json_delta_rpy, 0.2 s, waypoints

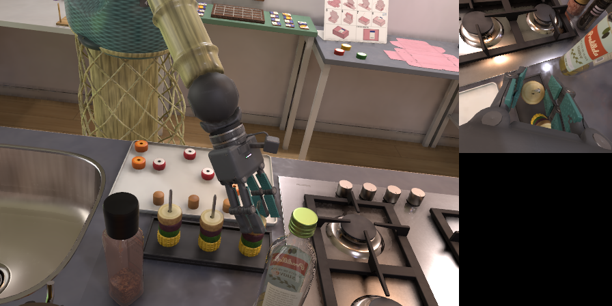R 1066 -77 102, 51 24 -82, 43 -90 0, 45. Base. Camera 1476 -419 592, -70 44 -56, 46 88 11

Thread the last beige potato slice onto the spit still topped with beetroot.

{"arm": {"position": {"x": -0.3, "y": -0.4, "z": -2.2}, "rotation": {"roll": 0.0, "pitch": -0.3, "yaw": -0.1}, "grip": 0.49}, "base": {"forward": -0.2, "left": 0.0, "turn_left": 0.0}}
